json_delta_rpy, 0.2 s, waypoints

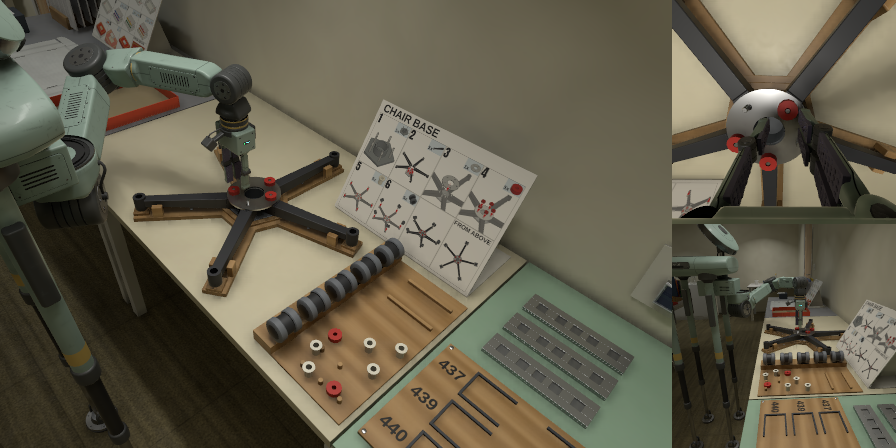R 590 -34 102, 0 1 -100, -1 100 1, 36. Base. Camera 40 -884 828, 55 51 -66, 71 -70 6

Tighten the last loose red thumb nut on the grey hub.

{"arm": {"position": {"x": 6.1, "y": -2.7, "z": 0.0}, "rotation": {"roll": -0.4, "pitch": -0.2, "yaw": 23.5}}}
